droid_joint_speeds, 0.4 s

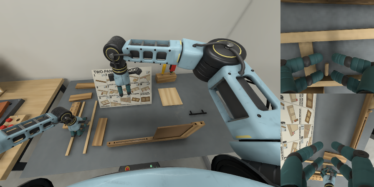R joints 102 8 -95 83 -78 88 65, 451 42 293, 0 0 -100, -99 -17 0, 15, tips 19 -15 131, 19 16 131, -19 16 131, -19 -15 131. L joints 43 72 -78 101 -111 60 -151, 386 367 5, 0 -2 -100, -100 7 0, 13, tips 19 14 109, 19 -15 109, -19 -15 109, -19 14 109. Torso joints 773. Base. Camera 129 -6 668, 62 -7 -78, -10 -99 0

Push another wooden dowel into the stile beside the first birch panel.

[0.00, 0.00, 0.00, 0.00, 0.00, 0.00, 0.00, 0.87, 0.000, 0.000, 0.000, 0.000, 0.000, 0.000, 0.000, 0.000, 0.000, 0.000, 0.000, 0.000, -0.03, -0.05, -0.02, -0.08, -0.01, -0.05, -0.05, 0.88, 0.000, 0.000, 0.000, 0.000, 0.000, 0.000, 0.000, 0.000, 0.000, 0.000, 0.000, 0.000, 0.000, 0.000, 0.000, 0.000]
